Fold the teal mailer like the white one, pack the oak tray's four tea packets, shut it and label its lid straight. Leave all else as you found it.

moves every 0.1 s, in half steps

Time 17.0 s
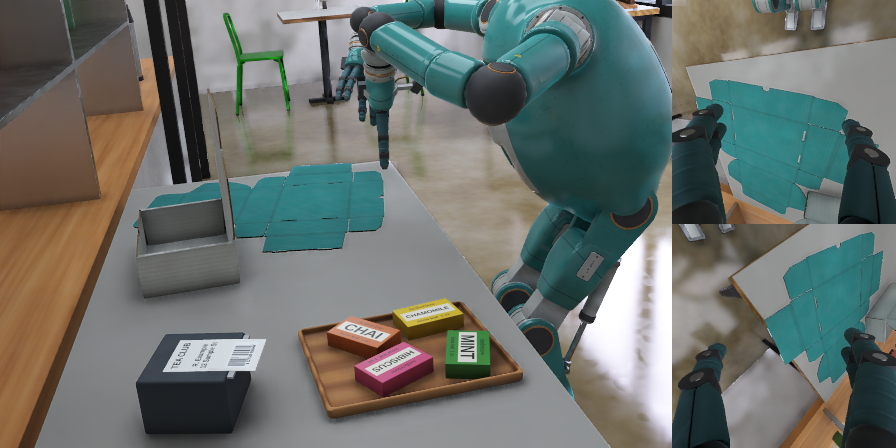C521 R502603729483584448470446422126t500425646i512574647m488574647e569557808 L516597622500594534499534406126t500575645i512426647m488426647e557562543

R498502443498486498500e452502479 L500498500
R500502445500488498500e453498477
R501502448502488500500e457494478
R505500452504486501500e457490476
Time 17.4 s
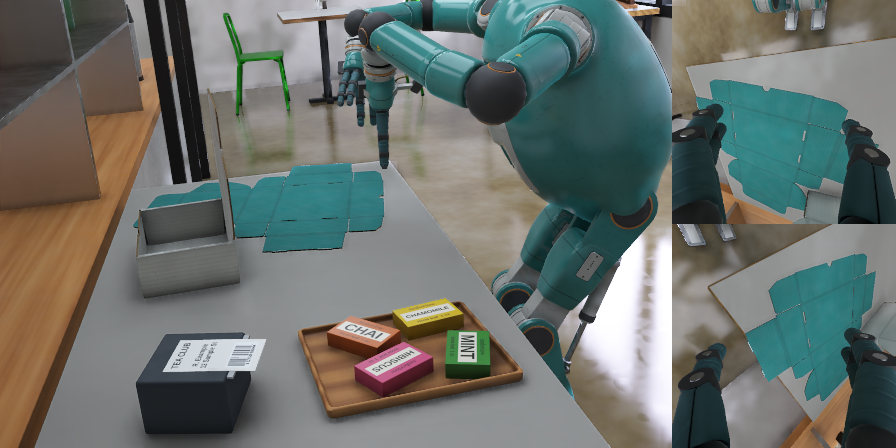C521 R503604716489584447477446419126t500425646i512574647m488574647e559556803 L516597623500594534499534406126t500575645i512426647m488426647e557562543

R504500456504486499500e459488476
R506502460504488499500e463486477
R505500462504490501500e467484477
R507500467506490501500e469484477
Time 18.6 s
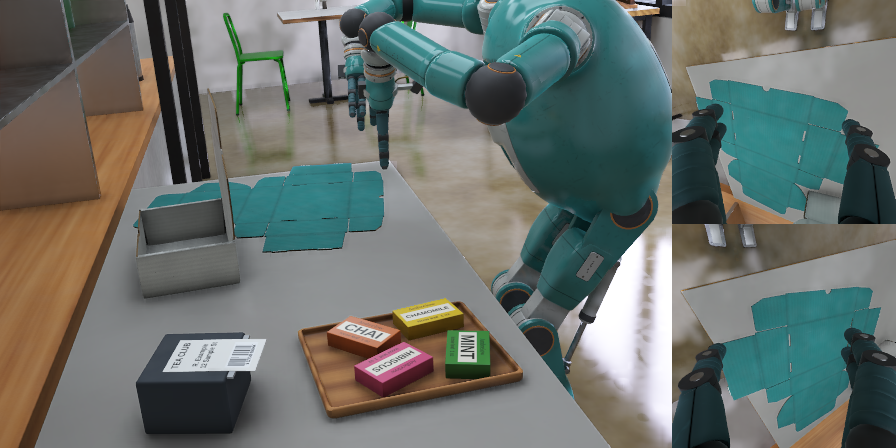C521 R506604700498590457495457410126t500425646i512574647m488574647e542547791 L516597622500594534499534406126t500575645i512426647m488426647e557562543

R501498496502498502500
hold
hold
hold
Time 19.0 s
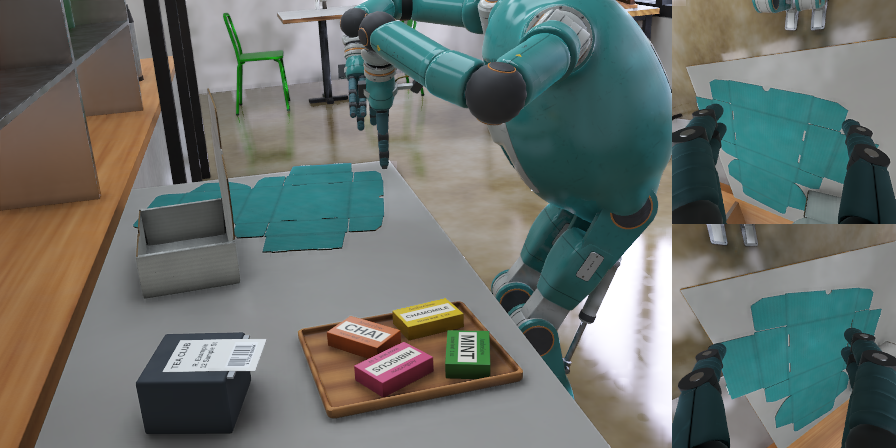C521 R506604699498591458496458410126t500425646i512574647m488574647e542546790 L516597622500594534499534406126t500575645i512426647m488426647e557562543

R500506500t500508500i500492500m500492500 L497508493t500492500i500509500m500509500
R502512500t500512500i500488500m500488500 L493516489500502498500t500488500i500512500m500512500
R502516498t500511500i500489500m500489500 L492520485502502498500t500489500i500511500m500511500
R500516498t500508499i500490499m500490499 L492520485t500491500i500511500m500511500
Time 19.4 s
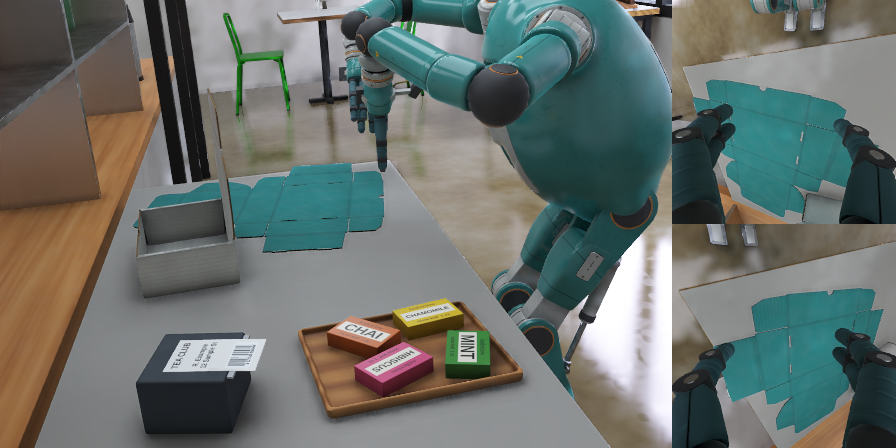C521 R506606699498591458496458410109t500436646i512562647m488562647e542547790 L515600621501594535499535406109t500564646i512438647m488438647e558563542

R500514498t500507500i500489500m500489500 L492518487t500493500i500511500m500511500
R500514500t500506500i500489500m500489500 L492518487502500500500t500494500i500511500m500511500
R502516500t500506500i500488500m500488500 L490520486t500494500i500511500m500511500
R502516500t500507500i500489500m500489500 L490520484t500494500i500511500m500511500
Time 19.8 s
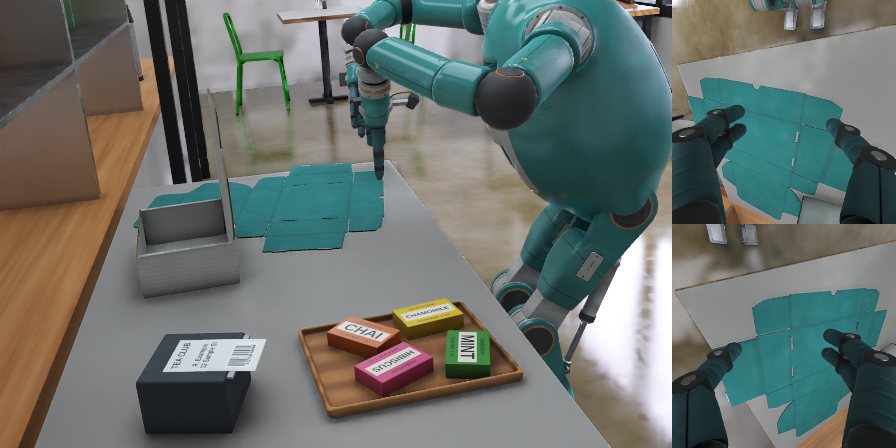C521 R506609699498590457496457410088t500444646i512549647m488549647e541549790 L513604618501593536499536407088t500556646i512451647m488451647e561564541

R500516500t500508500i500489500m500489500 L492518485500502500500t500493500i500511500m500511500
R500514500t500508500i500488500m500488500 L492518485502502500500t500492500i500511500m500511500
R500514498t500509500i500488500m500488500 L492518487t500491500i500512500m500512500
R502516498t500509500i500488500m500488500 L492520487t500491500i500512500m500512500
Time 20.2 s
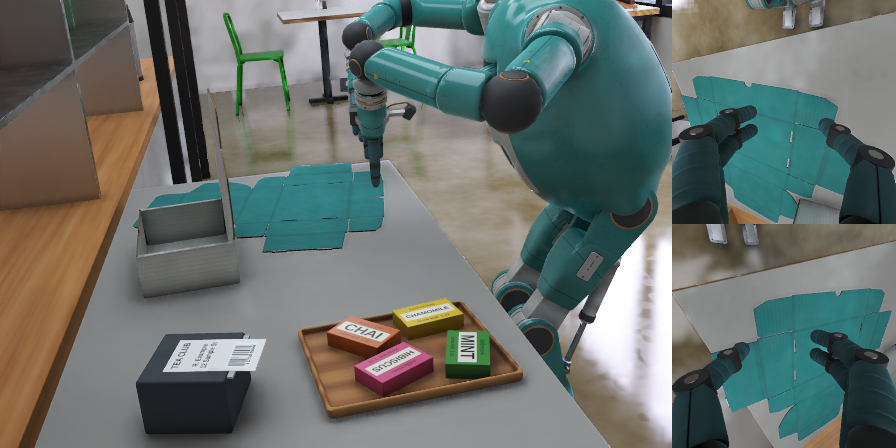C521 R506613699498590457496457410064t500454646i512535647m488535647e541551790 L511608615501593537498537407065t500547646i512464647m488464647e563565540

R500516500t500509500i500488500m500488500 L492520487t500491500i500512500m500512500
R500514500t500511500i500494500m500494500 L492520487502500500500t500490500i500506500m500506500
R500514500t500512500i500495500m500495500 L492518487t500489499i500506499m500506499
R502514498t500512500 L492518485502502500500t500488500
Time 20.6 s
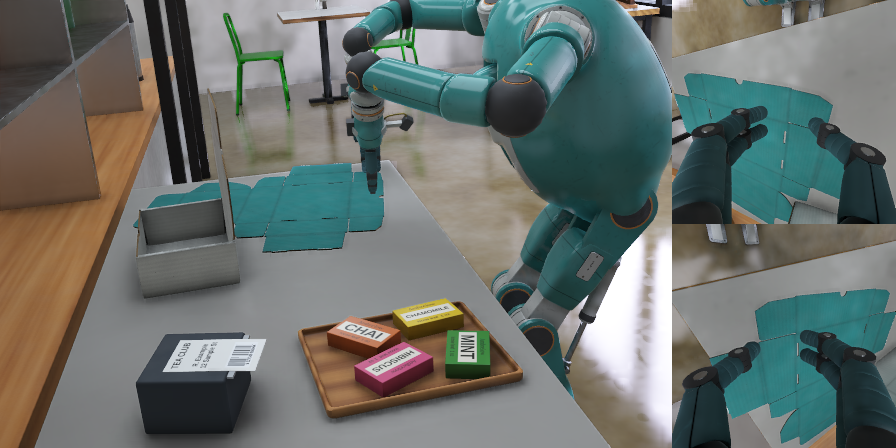C521 R506616699498590457496457410042t500467646i512525647m488525647e541552790 L509612612501592538498538408043t500535646i512474647m488474647e564567540

R502516498t500503499i500496499m500496499 L492520485t500498499
R500516500t500508498i500491498m500491498 L492520487t500492497i500508498m500508498
R500516500500500498500t500503499i500498499m500498499 L492518487502500500500t500497499i500499500m500499500
R502514500t500508498i500496499m500496499 L492518487t500491498i500504499m500504499
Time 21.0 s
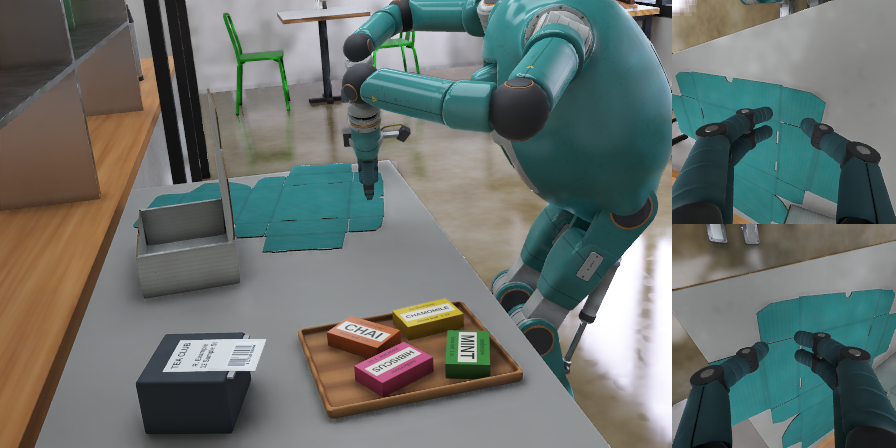C521 R507619698498591457496457410027t500475645i512519646m488519646e541554789 L508616609502592540497540408029t500526644i512480645m488480645e565568539

R502514500t500501501i500504501m500504501 L492518487t500500501i500497501m500497501
R500514500 L492520487t500500501i500501500m500501500
R500516500e498500498 L492520487502502500500t500494499i500505499m500505499
R502516498 L492520487t500500501i500500501m500499500
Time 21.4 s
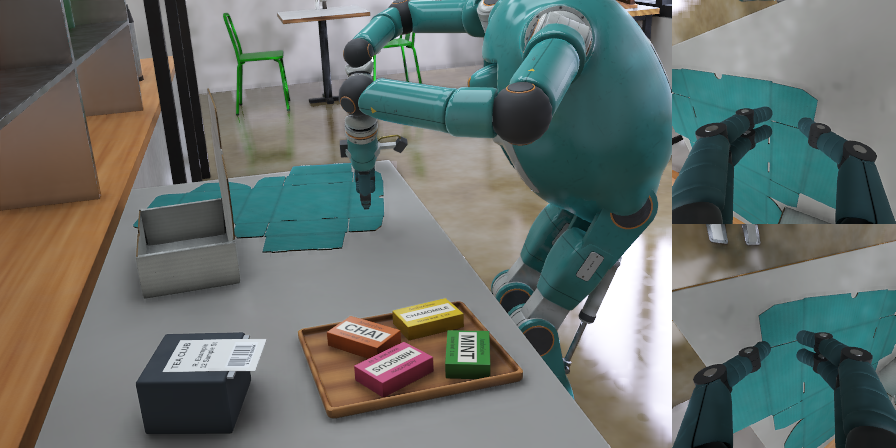C521 R507623698499591458496458410029t500476645i512522646m488522646e540555789 L506620606502591541496541409026t500523644i512480646m488480646e566570539

R500514498 L492518487t500501501i500497501m500497501
R502516500 L492520485502500500500
R500514500 L492518485
R500514498 L494518487
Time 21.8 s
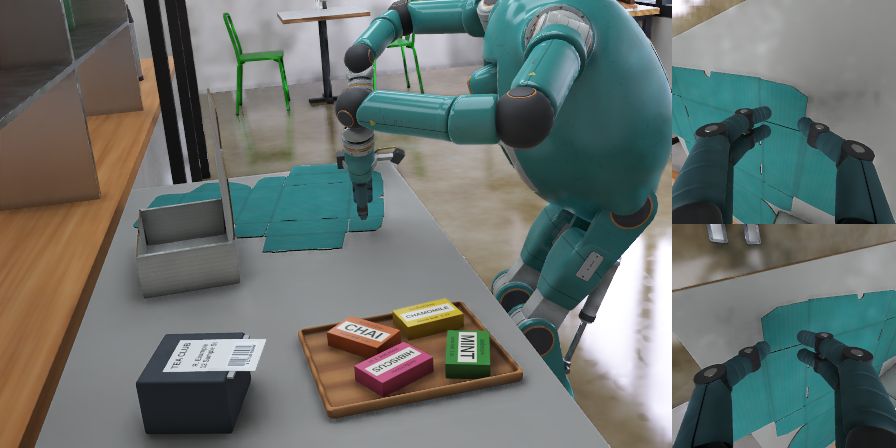C521 R507626698499591458496458410029t500476646i512522646m488522646e540557789 L504624603502591542496542409029t500524645i512478646m488478646e567572539

L495512493
R500502500 L498504498
hold
hold
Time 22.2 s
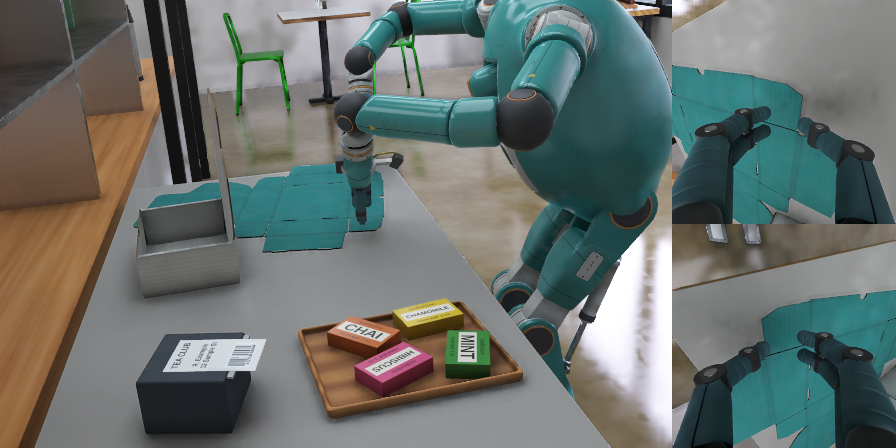C521 R507627698499591458496458410029t500476646i512522646m488522646e540557789 L503626602502591542496542409029t500524645i512478646m488478646e567572539

R500516498 L499516506
R500530498 L497530510
R500532498 L497530508
R500522500 L500520502
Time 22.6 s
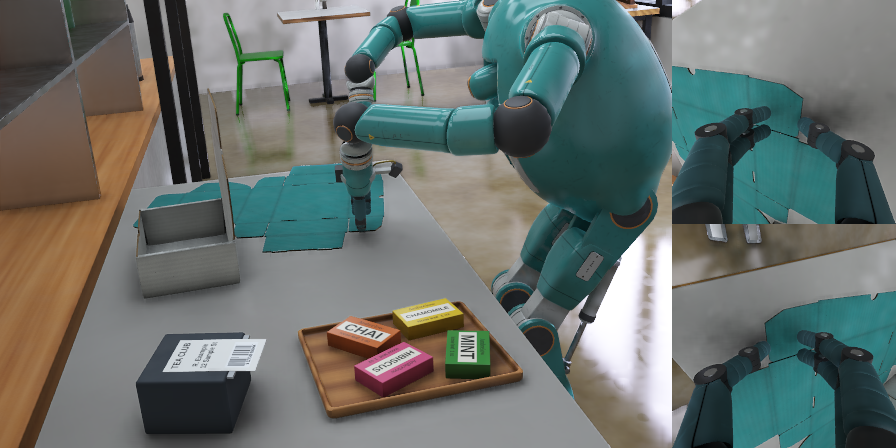C521 R507632698499591458496458410029t500477645i512522646m488522646e540560788 L503631604502591542496542409029t500524645i512478646m488478646e566575540

R500510500 L502512500
hold
R500506498t500498501 L500506500500500498500
Rt500497501 Lt500502501
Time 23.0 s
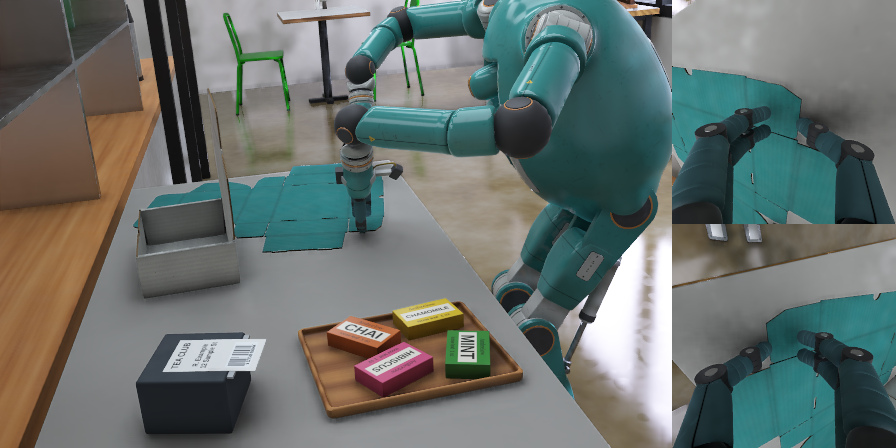C521 R507632698498591458496458409027t500478645i512522646m488522646e540560788 L503631603502591542496542409027t500522645i512478646m488478646e566576541

R500504498500500500500
Rt500496501 Lt500503501
L501504504
R499504490t500495501 L501500510t500504502
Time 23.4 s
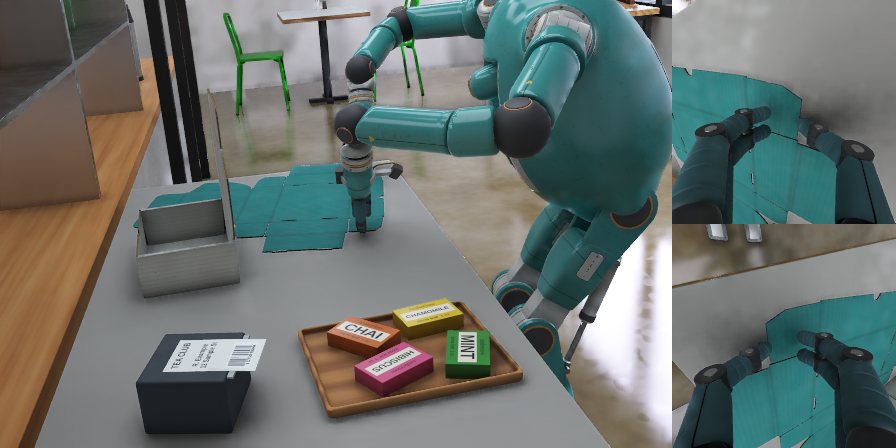C521 R507632698498591458496458409028t500477645i512522646m488522646e539560788 L503631604502591542496542409028t500523645i512478646m488478646e566576541

R500502484 L502498516t500504502
R501502482 L500500516
R500504484 L502502516t500502501
R503506494t500499501 L505504519
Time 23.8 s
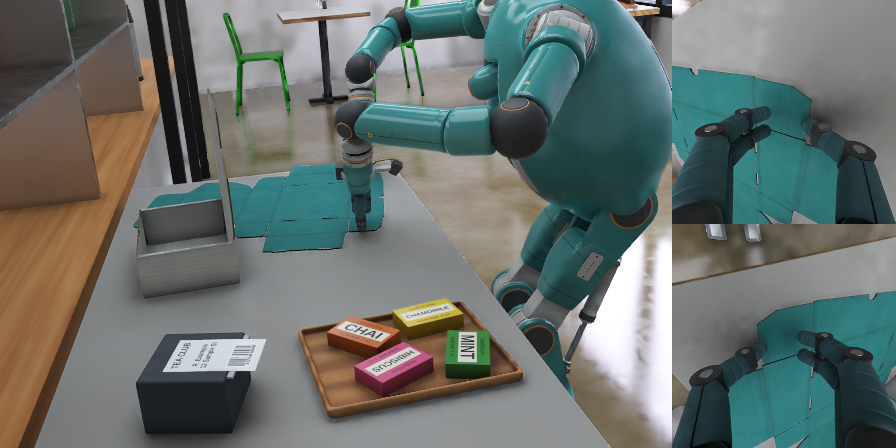C521 R507632695498591459496459409033t500472645i512522646m488522646e538561786 L503630606502591541496541409033t500528647i512478646m488478646e565576541

R507508505t500501501 L511506524
R516508518 L520510533504500499500t500497499
R524506532498498500500t500500501 L530512547t500494499
R528506544t500499502 L538512558505498497500t500491499
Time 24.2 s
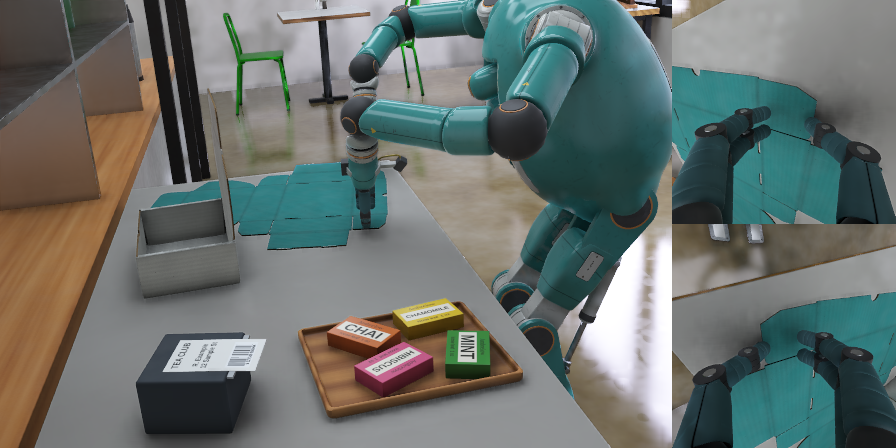C521 R510632700498591458497458409029t500476645i512522646m488522646e541560789 L506630611501592540496540408037t500532646i512478646m488478646e565576542

R531506551 L541512564t500489499
R531506551498498498500 L541510566507498497500t500488498
R531506549500496498500e542480534 L541510566t500486498
R530506545t500497501e537476527 L540510562t500485498
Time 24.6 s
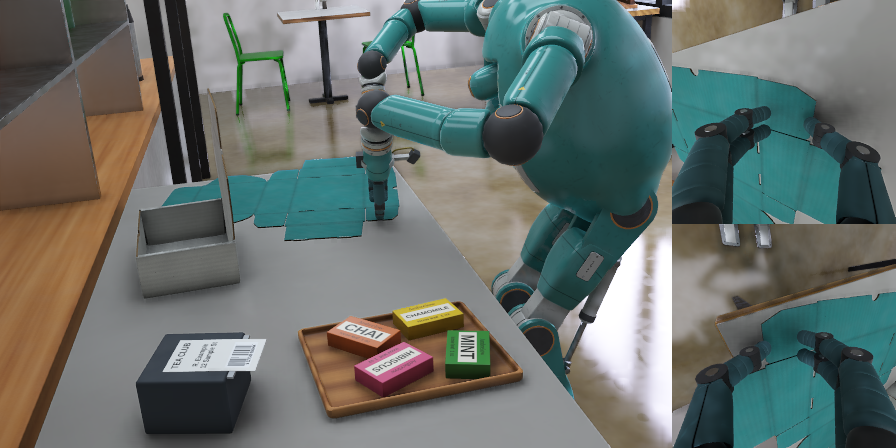C521 R516632711498591459498459409029t500477646i512522646m488522646e550556797 L513630622500592539497539408036t500531646i512478646m488478646e563579543

R527506538 L535510555508498497500t500484497
R520506529 L528510546t500484497
R516508518t500498500 L521508537t500484497
L512508526507500497500t500484497
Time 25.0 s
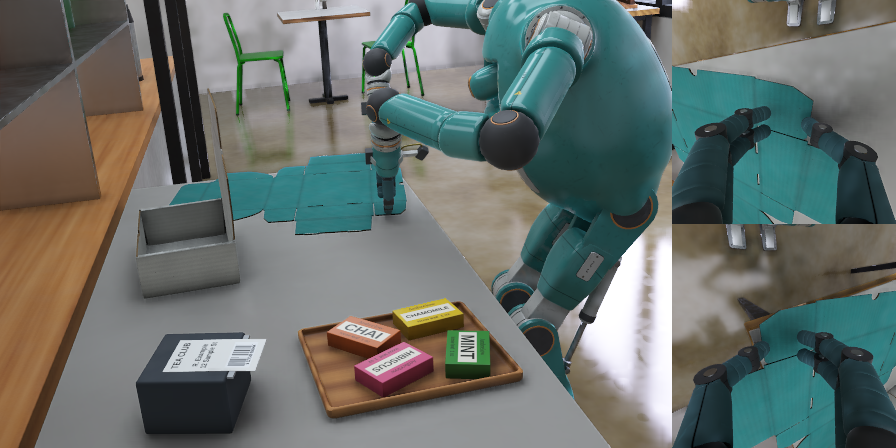C521 R519632717498591459498459409030t500475646i512522646m488522646e556552801 L517630627500592540498540408033t500528646i512478646m488478646e562581544

L507508519t500483496
Lt500483496
Lt500483496
R505506497t500500501 L506506517t500482496
R501500490 L502502512
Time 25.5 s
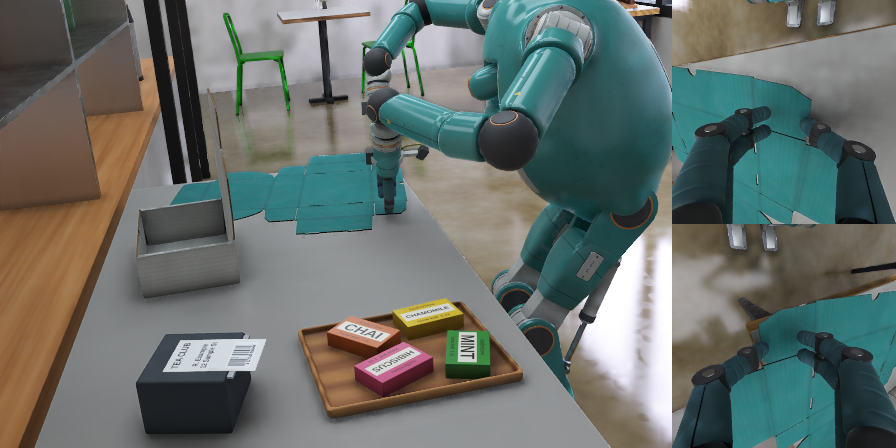C521 R519632717499591459498459409031t500474646i512522646m488522646e556552801 L518631627500592540498540408031t500526646i512478646m488478646e562581544

R500494486496500499500 L501498506t500482495
R500490488492500499500t500502500 L499490506510502499500
R499482492486500500500t500505499 L499480508516500500500
R499472490480500501500t500510498 L499470508520500499500
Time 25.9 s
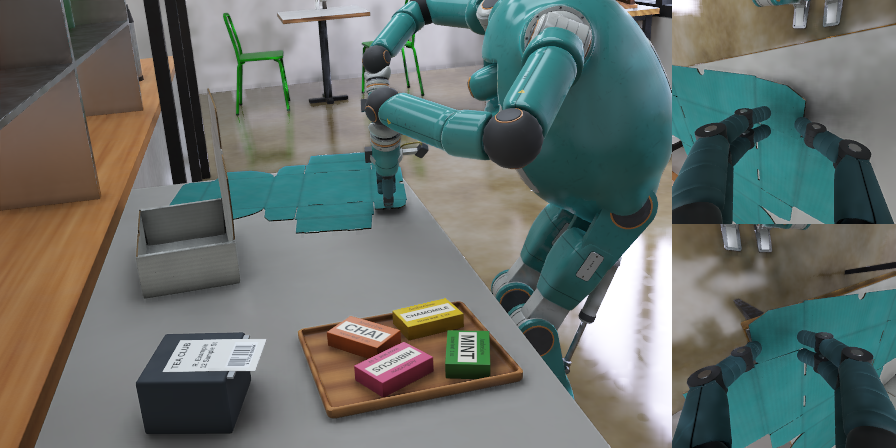C521 R519628717499589455498455411040t500465647i512522646m488522646e557551802 L517628627501589545498545411026t500520645i512478646m488478646e564580543

R500464486476498501500t500514498 L501464510524500499500t500488496
R501458480474498500500t500517497 L501460518528500500500t500490497
R500454470469500502500t500520496 L502456529530500500500t500492497
R499454449469500502500t500522495 L502458545528500500500
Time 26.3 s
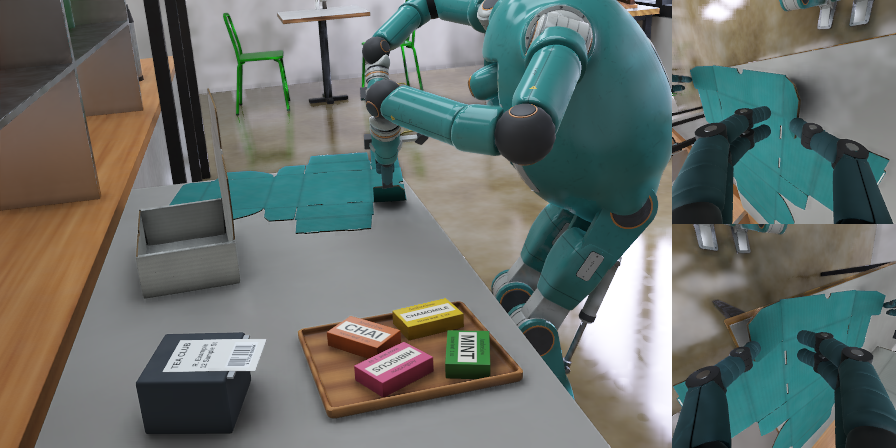C521 R519619714498581441498441419038t500468647i512522646m488522646e563548805 L517617631501580560498560420017t500512641i512478646m488478646e568579541

R499460439474498500500t500524495 L501464551523500497500t500498500
R501476466486498500500t500517496 L501476522510500497500t500506503
R501488508500500500500t500506499 L500486484498500500500t500509504
R503512549514500500500t500493502 L501512450484500502500t500510503
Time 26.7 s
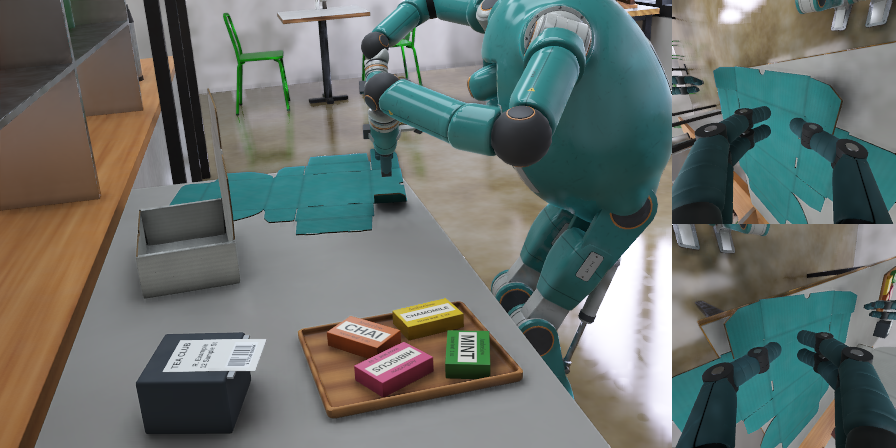C521 R518614711499578437499437422017t500488642i512522647m488522646e562548804 L518613632501577563499563423022t500516644i512478647m488478646e567579541

R503544565524500499500t500489503 L501546436474500500500t500509502
R502568557529500498500t500489503 L498568443472500500500
R499572536524500499500e485514494 L497572463474500500500
R498558514516500500500 L500558488484500500500
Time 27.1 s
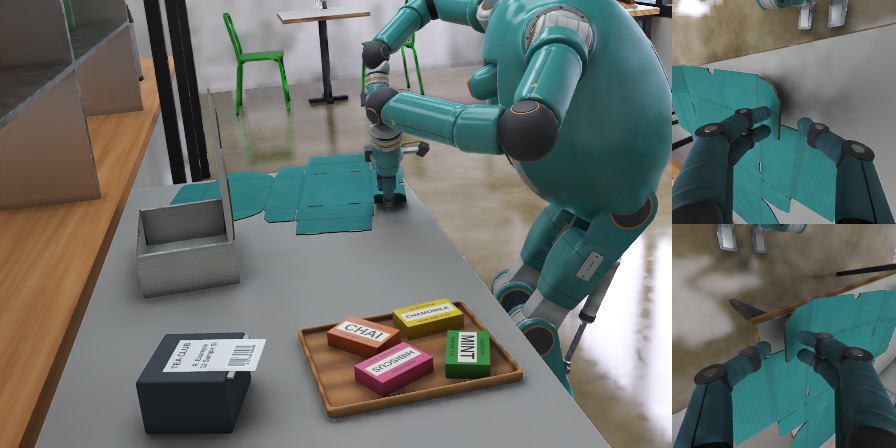C521 R519628722499588452499452412029t500477645i512522647m488522647e563549805 L517627622501588548499548412029t500524645i512478647m488478646e569577540

R499538496508500499500 L501538504492500501500
R503522480504502499500 L501522518496500499500
R500508472 L500506528
R500502472 L500500528
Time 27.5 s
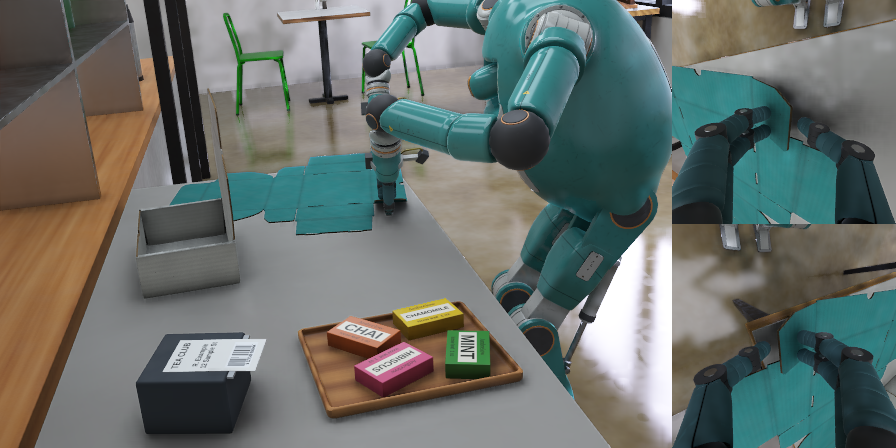C521 R519632717499589455498455411029t500476645i512522647m488522647e558552803 L517631626501589545499546411029t500524645i512478647m488478646e566581542

R499498476 L500500526
R501490482498498500500 L499492518502500500500
R500480486494500501500 L500480514506500501500
R500468484488500500500 L500468516512500500500
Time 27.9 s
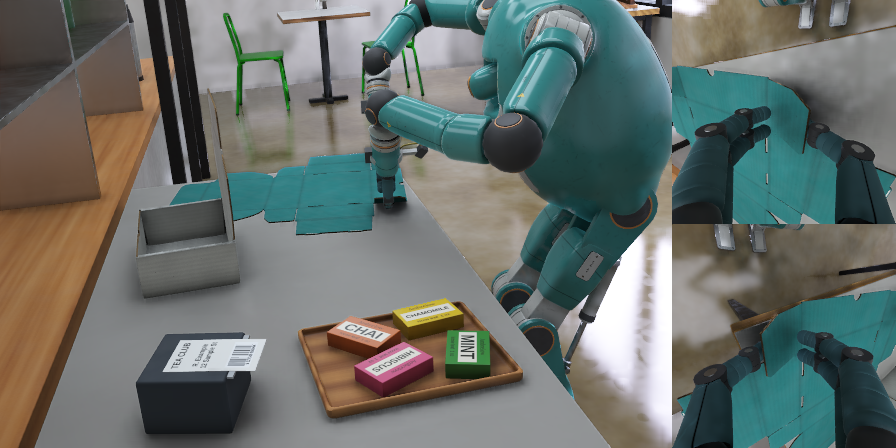C521 R519629713499588452498452412029t500476645i512522647m488522647e557553801 L517628630501588548498548412029t500524645i512478647m488478646e564582544

R499462478484500500500 L501462520516500500500
R498464471482500501500 L500464528520500499500
R499468467480500501500 L501468535520500499500
R499476464480500501500 L501476536520500499500
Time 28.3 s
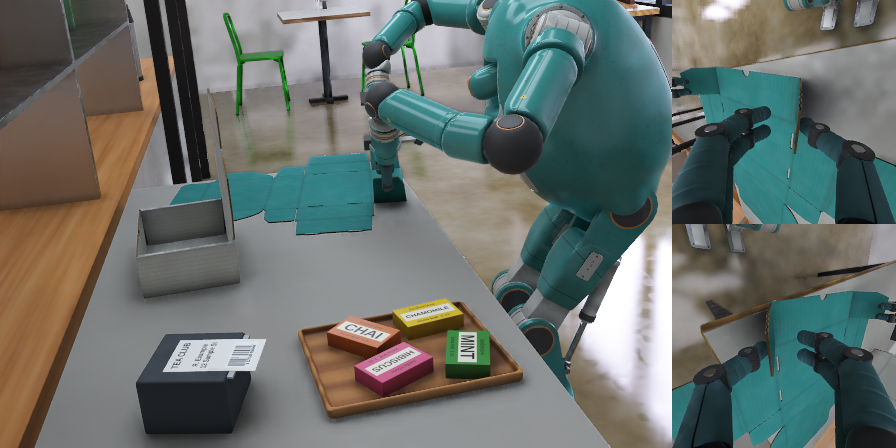C521 R518621707499580440498440420030t500476646i512522647m488522647e558552802 L518620637502580560499560420030t500524645i512478647m488478646e564583544

R500482460480500499500 L501482538518500501500
R500492458486500500500e483508492 L500492540514500500500
R500500458492500501500 L500500542508500499500t500499500
R500508460 L502508543504500501500
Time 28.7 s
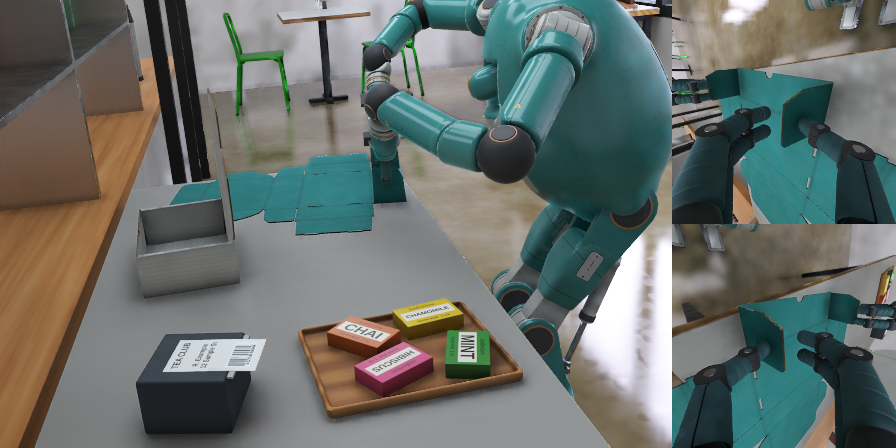C521 R519619698498575434499434425030t500476646i512522647m488522647e555554800 L518619646502575566499566425030t500525646i512478647m488478646e562588547

R499516462498500500500 L502514541
R499522465 L501522536t500498500
R500526470 L500526530
R499528476 L501528522
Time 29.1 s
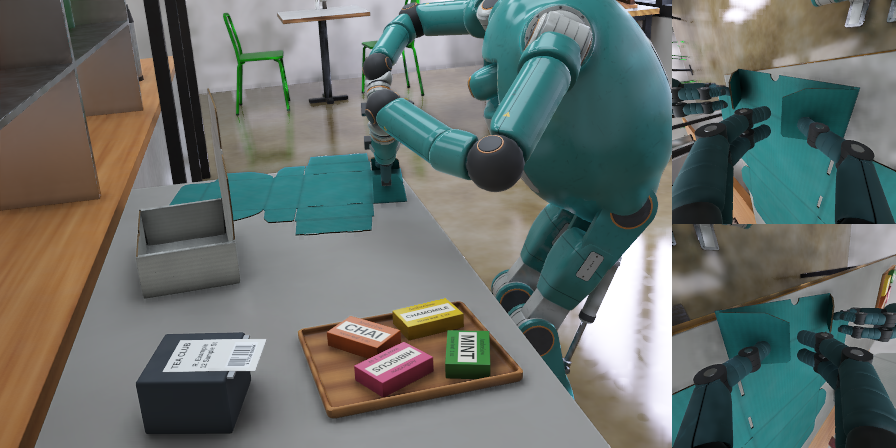C521 R518624691499575433499433425029t500476645i512522647m488522647e549559796 L518623653501574567499567426029t500524646i512478647m488478646e558593552

R499528482 L500528516t500499500
R500528488 L500528512
R499526492 L501526508
R501522494 L501522506
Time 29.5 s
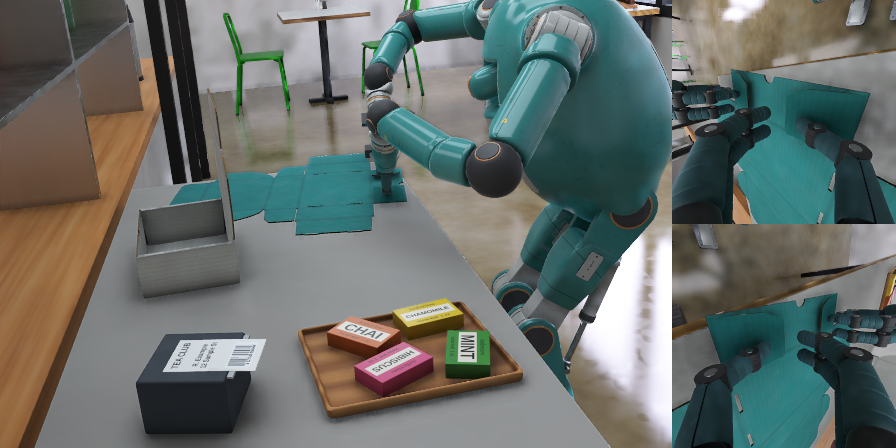C521 R518629688498574433499433426027t500479645i512522647m488522647e546564794 L518628655501574567498567426025t500520644i512478647m488478646e558596554

R501516496 L501518504t500503501
L499512504t500506502
R500504500t500493502 L500504502t500509503
R501486506t500492503 L501486496t500511504
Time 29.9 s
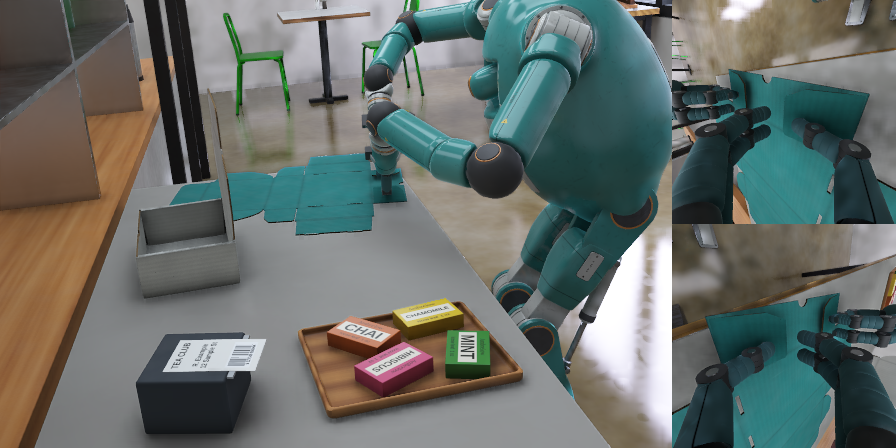C521 R518630688498575433499433425025t500481644i512522647m488522647e546564793 L518629655501575567499567426023t500518644i512478647m488478646e558596555

R502466514t500491503 L500468488t500512504
R500452526t500493502 L500454474t500510502
R501450538 L499450462t500505501
R501456549t500498501 L499456451
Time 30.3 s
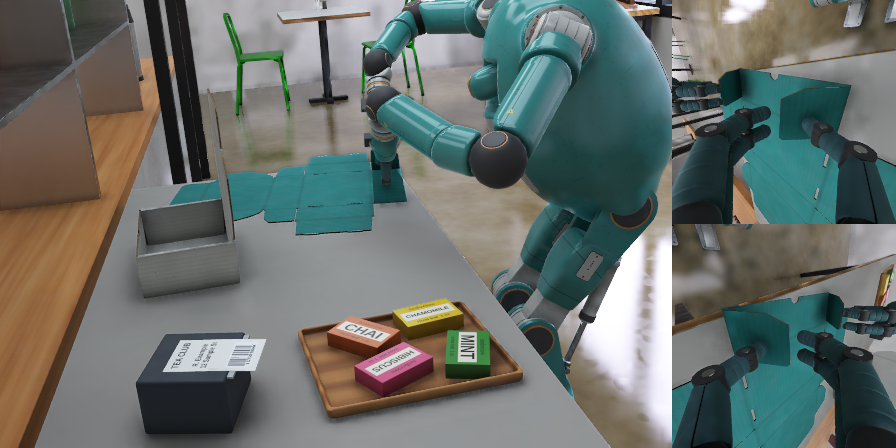C521 R518620695498575433499433425033t500472646i512522647m488522647e551558798 L518619649501575567499567425035t500530647i512478647m488478646e559591550

R502464555t500503499 L500462445t500497499
R502464559t500504499 L498462441t500495499
R500462557e545458523 L500462443t500495499
R501476535 L499476465e517470480
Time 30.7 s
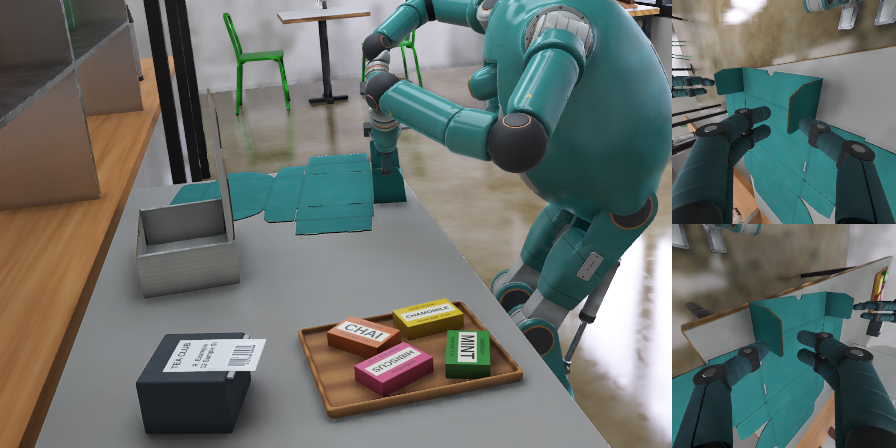C521 R519612707498574433499433426030t500475646i512522647m488522647e561550804 L518612637501574567499567426031t500525646i512478647m488478646e565582543

L500492488
hold
hold
R500500500
hold
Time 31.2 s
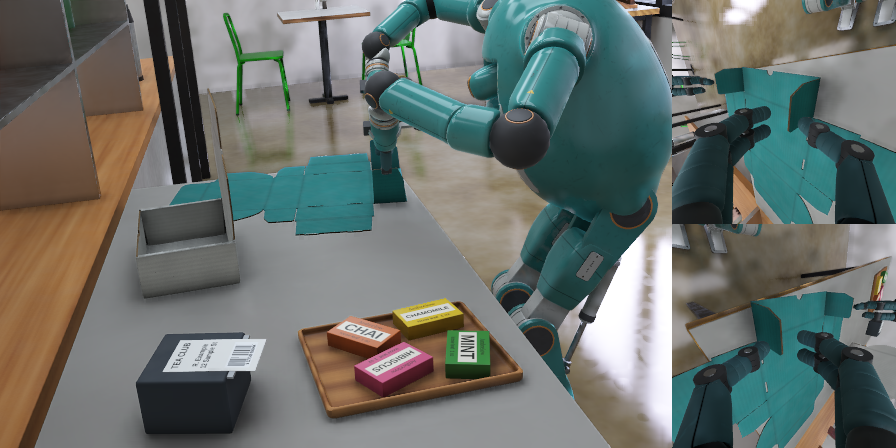C521 R519612707499574433499433426030t500475646i512522647m488522647e562548804 L518611636501574567499567426030t500525646i512478647m488478646e566580542

R484500514504500501500 L486502484498500500500
R458502540510500499500 L460502456492500499500
R434506549512500500500 L437506445486500500500
R422512537512500500500 L425512457486500500500
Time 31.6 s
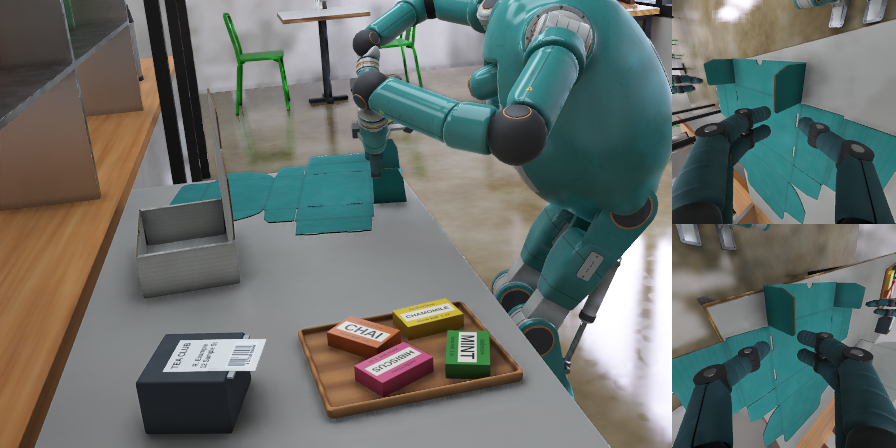C521 R511613714499578438499438422030t500475646i512522647m488522647e561548804 L510612629502578563499563422030t500525646i512478647m488478646e564579543

R416520522514500500500 L417520476486500500500
R411524514514500500500 L409524487486500500500
R410526507514500500500e439522459 L408528495488500500500
R408526505514500500500e434520450 L408528497488500502500
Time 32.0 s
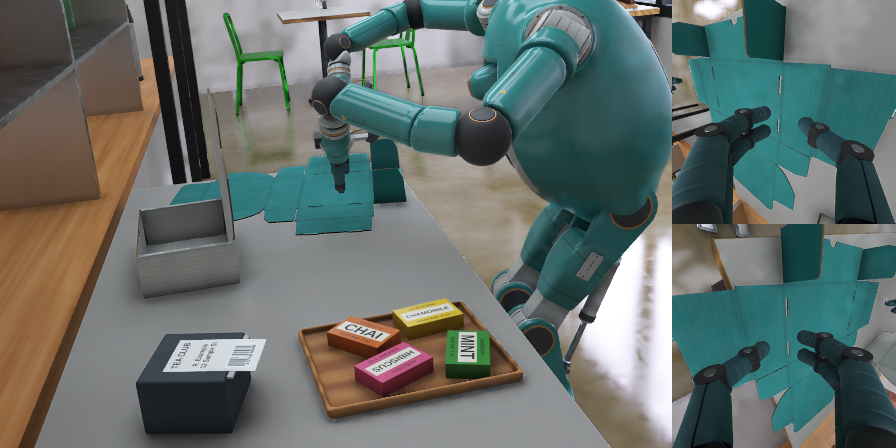C521 R492618718499584446499446416030t500475646i512522647m488522647e549554796 L491617625502583555499555417030t500525646i512478647m488478646e551581551

R408526505512500500500e441520449 L410528495486500502500
R410526505512502502500e443520445 L410526495486498502500
R410526507514502502500e442518439 L408526497486498500500
R410526507514500500500e445518432 L408528497486498500500
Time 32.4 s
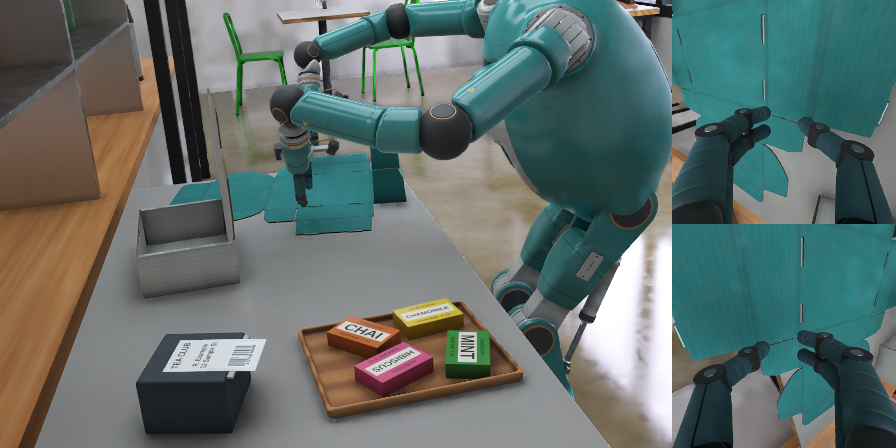C521 R473624719499589454499454411030t500475646i512522647m488522647e536558784 L471623624502588547498547412030t500525646i512478647m488478646e537580564

R429520504510500499500e456514439 L430524498490500501500
R465510501 L466510497
R493504503502502502500 L494502497498498502500
hold
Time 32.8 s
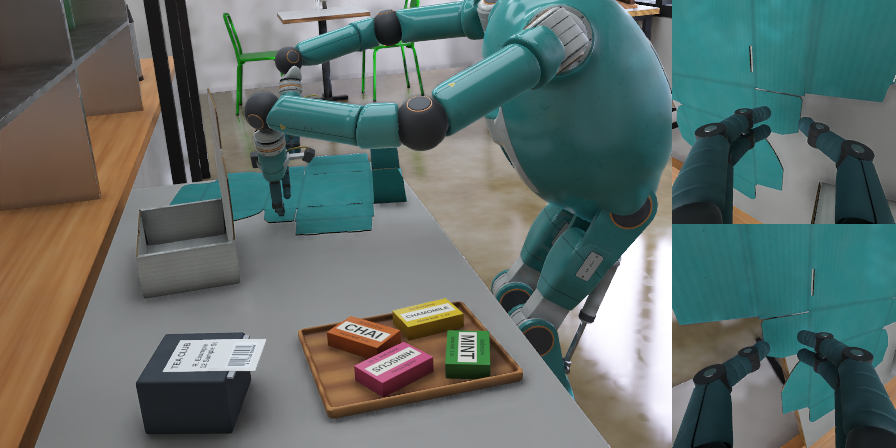C521 R463627720500591458498458409030t500475646i512522647m488522647e530561776 L462626624502590543498543410030t500525646i512478647m488478646e531579573

L500500500
R498510500 L494510501500500502500
R496528497 L489526505
R497536495 L491534507
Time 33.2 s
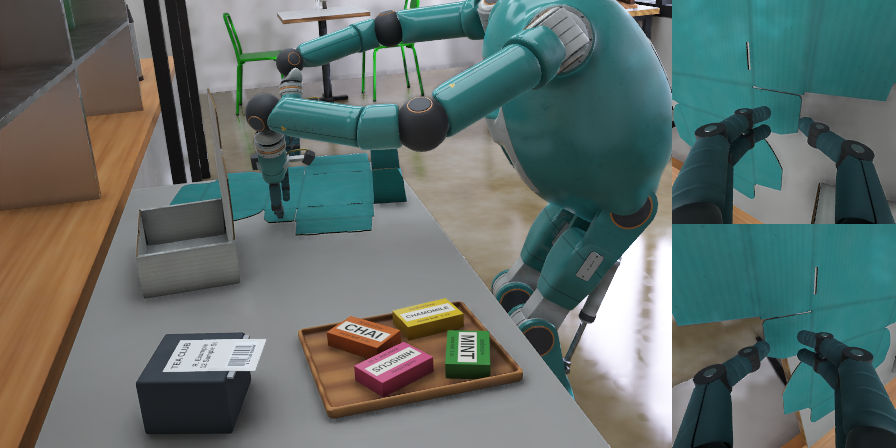C521 R463629720499591458498458409030t500475646i512522647m488522647e530562776 L461628624501591542498542409030t500525646i512478647m488478646e531579574

R499532496 L495530505
R498518498 L498518502
hold
Lt500503501
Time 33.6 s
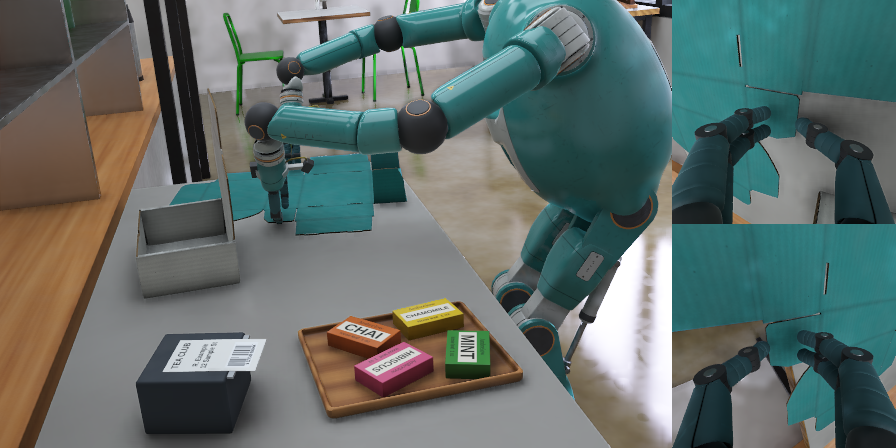C521 R463633719499591458498458409030t500476646i512522647m488522647e530564774 L460631625501591542498542409026t500521644i512478647m488478646e530581575

Lt500504501
hold
R498500498 L501506506t500505502
R499500492 L500500514t500506502
R500500488t500501500 L501498520t500506502
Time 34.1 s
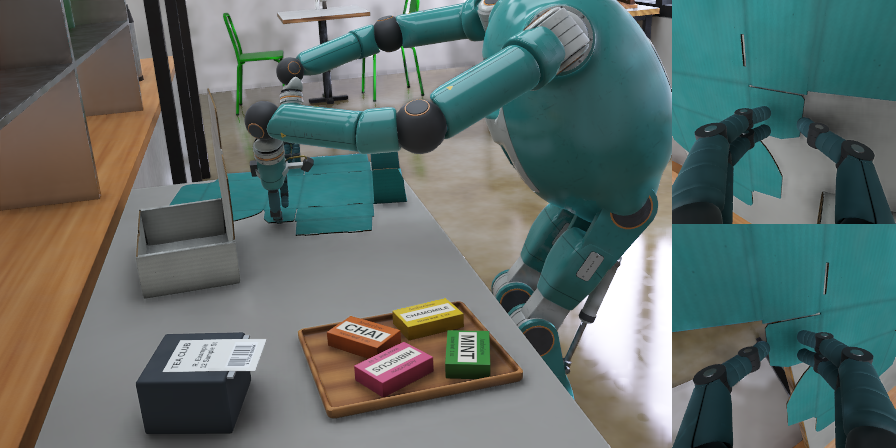C521 R463633718499591458498458409030t500475646i512522647m488522647e529564774 L460631626501591542498542409029t500524645i512478647m488478646e530581575

R498496486 L501500518
R498492484 L502502514
R500492486t500503499 L503500510502500500500
R500488488t500505499 L501494508504500501500t500498500
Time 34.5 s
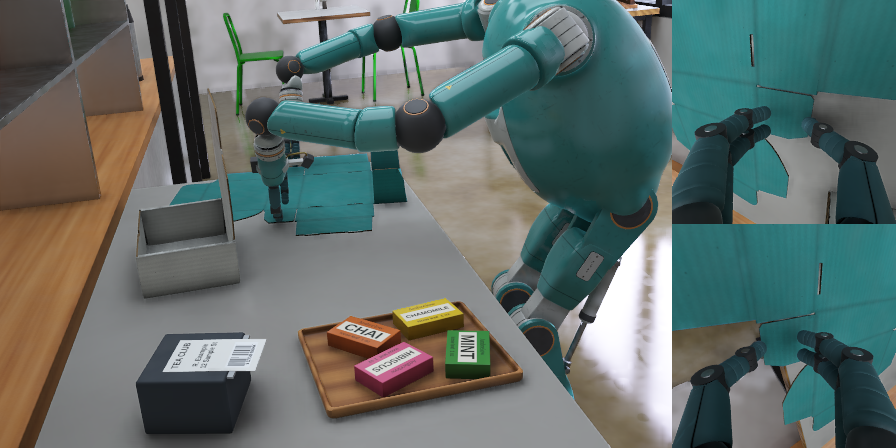C521 R463632717499591458498458409034t500471646i512522647m488522647e529564774 L460630628500591541498541409035t500529646i512478647m488478646e530580576

R499482492492500501500t500507498 L501486504508500499500t500497500
R499472492484500502500 L501476504516500498500t500495499
R501468494480500501500 L501468506520500499500t500493499
R500460488476498501500t500507499 L500462512524500499500t500491499
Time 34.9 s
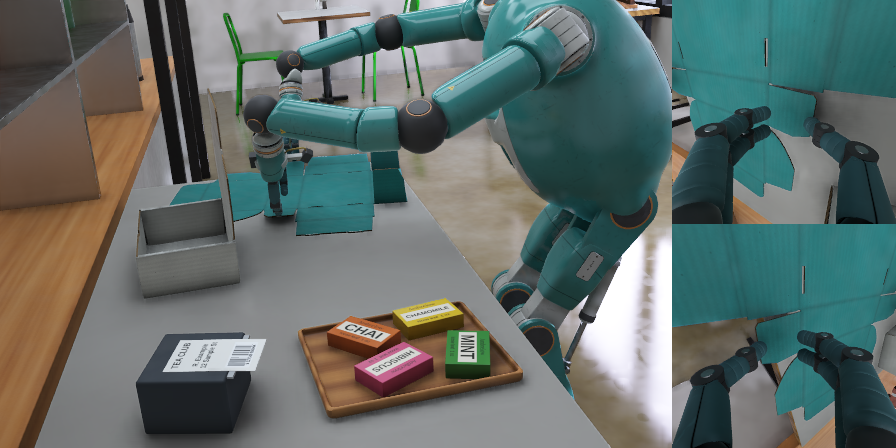C521 R463626716498586449498449414033t500472646i512522647m488522647e530564776 L460624628501586551499551414037t500531647i512478647m488478646e530580575

R501456480474498500500 L501454520528500500500t500490498
R499454465472500500500t500509498e503500507 L501454535528500500500t500488498
R499456447474500500500t500510498 L500456555526502500500t500486497
R500468456482498499500t500510498 L501468549518502501500t500486497
